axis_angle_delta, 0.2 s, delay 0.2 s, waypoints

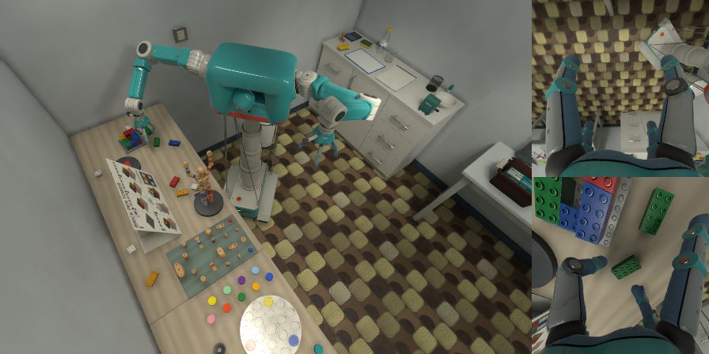R 180 -603 96, -1 0 -100, -49 87 0, 52, tips 0 -33 123, 96 0 109, 0 33 123, -94 0 110. L 431 352 517, 0 0 -100, -1 -100 0, 126, tips 0 73 123, 73 0 123, 0 -73 123, -73 0 123. Base. Camera 1119 218 1321, -54 -4 -84, -19 98 7

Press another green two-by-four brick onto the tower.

right position: -0.9 3.8 -3.0; rotation: 0.07 -0.02 -1.00 10.8; gripper: 5.3; thumb: 0.0 0.0 0.0; index: 0.0 0.0 0.0; middle: 0.0 0.1 0.0; ring: -0.2 0.0 -0.1
left position: 0.0 -0.1 -0.1; rotation: 0.14 -0.07 0.99 0.9
base: 0.0 0.0 0.0
